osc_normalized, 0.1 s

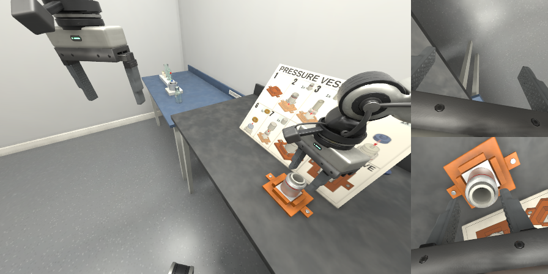R 362 -196 98, 0 0 -100, 93 38 0, 53. L 380 260 267, 0 0 -100, 0 100 0, 110. Base. Camera 124 14 395, 75 12 -65, 16 -99 0

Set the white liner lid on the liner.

[-0.064, -0.092, 0.056, 0.000, -0.003, -0.007, 0.04, 0.000, 0.000, 0.000, 0.000, 0.000, 0.000, -1.00, 0.000, 0.000, 0.000]
